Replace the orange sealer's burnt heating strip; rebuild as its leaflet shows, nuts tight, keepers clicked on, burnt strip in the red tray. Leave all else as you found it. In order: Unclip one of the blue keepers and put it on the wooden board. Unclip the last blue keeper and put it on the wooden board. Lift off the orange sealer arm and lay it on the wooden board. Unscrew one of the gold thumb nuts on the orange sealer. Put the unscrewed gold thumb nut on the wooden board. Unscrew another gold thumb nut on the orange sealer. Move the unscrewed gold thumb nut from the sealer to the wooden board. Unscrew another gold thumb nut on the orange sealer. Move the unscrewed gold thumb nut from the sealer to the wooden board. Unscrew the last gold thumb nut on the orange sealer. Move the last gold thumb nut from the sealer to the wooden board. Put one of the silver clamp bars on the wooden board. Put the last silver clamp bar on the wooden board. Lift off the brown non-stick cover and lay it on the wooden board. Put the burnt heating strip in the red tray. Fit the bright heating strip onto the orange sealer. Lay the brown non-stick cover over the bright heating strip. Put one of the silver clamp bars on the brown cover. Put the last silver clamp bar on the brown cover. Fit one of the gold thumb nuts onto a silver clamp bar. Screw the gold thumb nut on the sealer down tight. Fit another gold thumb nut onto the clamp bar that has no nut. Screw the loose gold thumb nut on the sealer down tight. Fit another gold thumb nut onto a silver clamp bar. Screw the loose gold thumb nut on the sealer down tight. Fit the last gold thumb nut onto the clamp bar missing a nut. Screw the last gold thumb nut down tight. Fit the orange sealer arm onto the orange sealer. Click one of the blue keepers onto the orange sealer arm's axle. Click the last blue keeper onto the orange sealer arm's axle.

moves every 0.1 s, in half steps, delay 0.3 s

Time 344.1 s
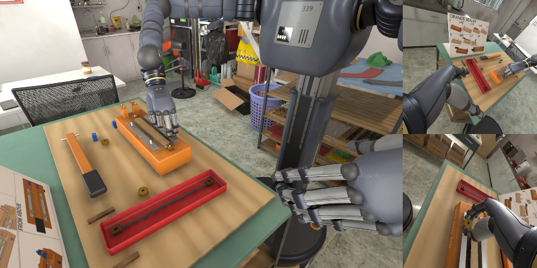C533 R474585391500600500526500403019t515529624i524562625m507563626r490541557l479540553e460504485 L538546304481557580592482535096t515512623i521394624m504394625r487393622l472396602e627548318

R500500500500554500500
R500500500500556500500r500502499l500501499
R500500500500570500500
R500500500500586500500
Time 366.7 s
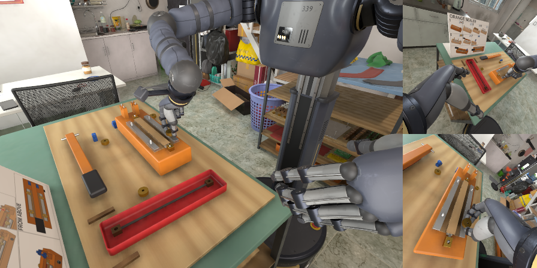C533 R475586391499600501451499587015t511532624i524564625m506560625r490543556l478542551e468520442 L538546304481557580592482535096t515512623i521394624m504394625r487393622l472396602e627549319

Rt504505499i499497499m500498499
Rt500499500i500501500m500501500
Rt500498500i500502500m500502500
Rt501497500i500503500m500503500
Rt502495500i500504500m500505500
Rt504494500i499505500m500507500r500499502l500499501
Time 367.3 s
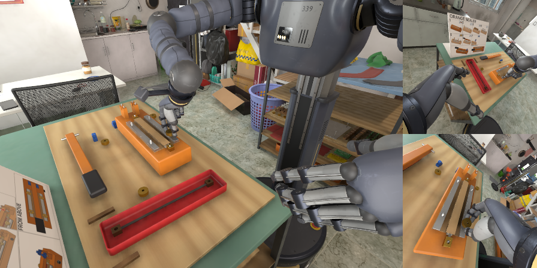C533 R475586391499600501452499588019t510530624i525566626m506562625r490543556l478542551e468520442 L538546304481557580592482535096t515512623i521394624m504394625r487393622l472396602e627549319

Rt503496500i499502500r500498506l501498505
Ri499499500r500498504l501498504
Rt501500501r500499506l501499506
Ri500499500r500499505
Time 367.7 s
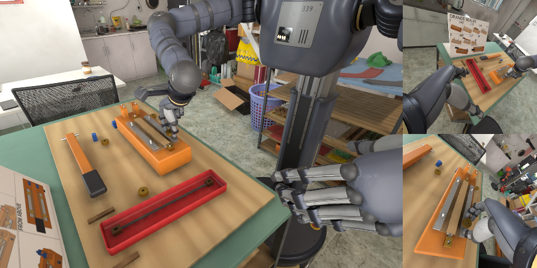C533 R475586391499600501452499588031t513524624i524571626m506569625r490542558l478541552e468520442 L538546304481557580592482535096t515512623i521394624m504394625r487393622l472396602e627549319

Rt501501500l500500504
Rr500500502
Rr500500501
hold
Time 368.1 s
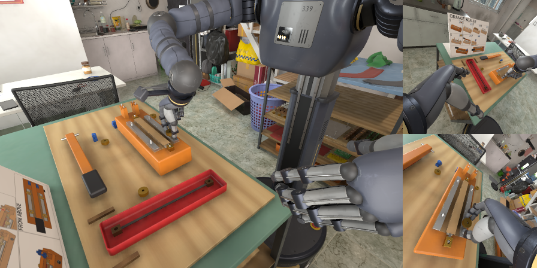C533 R475586391499600501452499588030t514524624i523569626m506570625r490540565l479539559e468520442 L538546304481557580592482535096t515512623i521394624m504394625r487393622l472396602e627549319

Rt500499500i500501500
R497498499499498498500
R495498498497492499500e497480499
R496496497498472501500e495450498
R498488496500456500500e495426496
R496466488500456500500e500422496
R492452473500456500500e503440494
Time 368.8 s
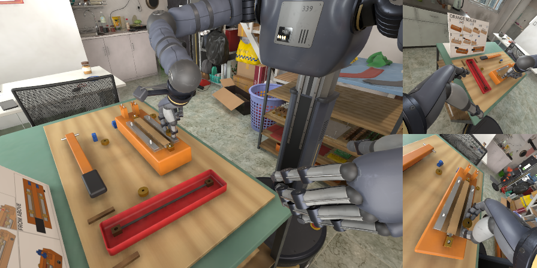C533 R474585390499600500447500585031t514524624i524570626m506570625r490540566l478539560e468515441 L538546304481557580592482535096t515512623i521394624m504394625r487393622l472396602e627548319

R485468447502442499500e505464493
R476490426502426499500e509480486
R474498418500418500500e505488493
R476502418498416501500e500500500
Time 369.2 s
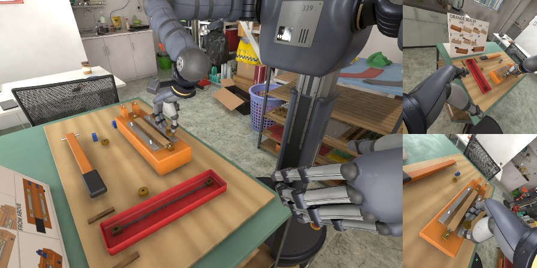C533 R473578386500600500420500560031t514524624i524570626m506570625r490540566l478539560e468502440 L538546304481557580592482535096t515512623i521394624m504394625r487393622l472396602e627548319

R473510417498422501500e501506497
R473522417498426501500e502514495
R477546424497428499500e500530496
R480562434497432499500e500540496
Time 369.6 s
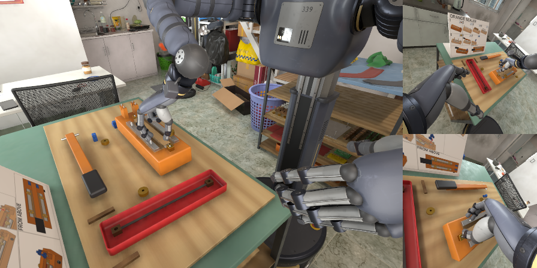C533 R467578368500600501400500503031t514524624i524570626m506570625r490540566l478539560e469501438 L538546304481557580592482535096t515512623i521394624m504394625r487393622l472396602e627549318

R483564448498444501500e503542494
R486554462498458501500e505534493
R491532475497474499500
R496516488497488499500
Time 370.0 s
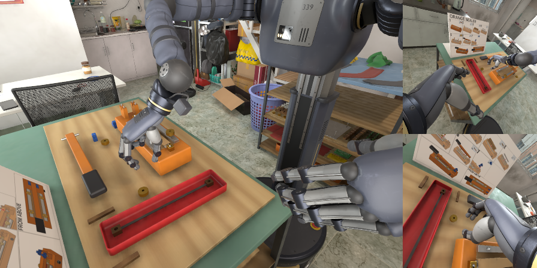C533 R462589352500600501412500452031t514524624i524570626m506570625r490540566l478539560e470508436 L538546304481557580592482535096t515512623i521394624m504394625r487393622l472396602e627549318

R500510496
hold
hold
hold
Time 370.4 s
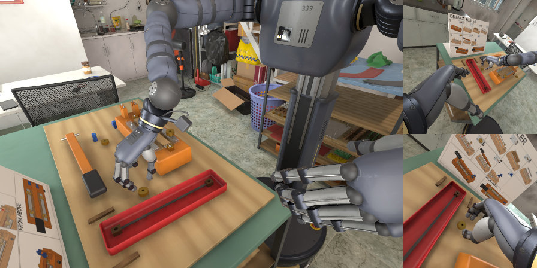C533 R461595347500600501422500438031t514524624i524570626m506570625r490540566l478539560e471512435 L538546304481557580592482535096t515512623i521394624m504394625r487393622l472396602e627549319

hold
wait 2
R500504500
R500508500
R501516502500498500500
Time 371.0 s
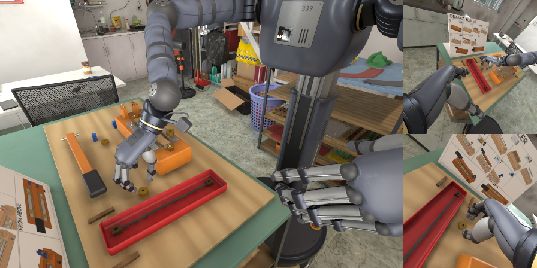C533 R461595347500600500422500438031t514524624i524570626m506570625r490540566l478539560e471512435 L538546304481557580592482535096t515512623i521394624m504394625r487393622l472396602e627549319

R499522503
R498526501
R500524500
R500518500
